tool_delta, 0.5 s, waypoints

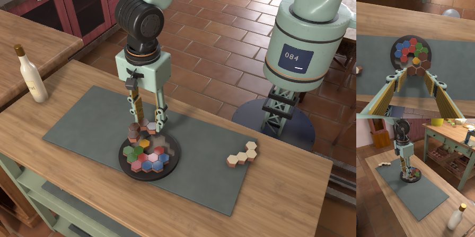R -88 679 620, 0 100 0, -88 0 48, 62. Camera 787, 0 74 68, 100 0 0

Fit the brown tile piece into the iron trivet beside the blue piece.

R510428522501499559497
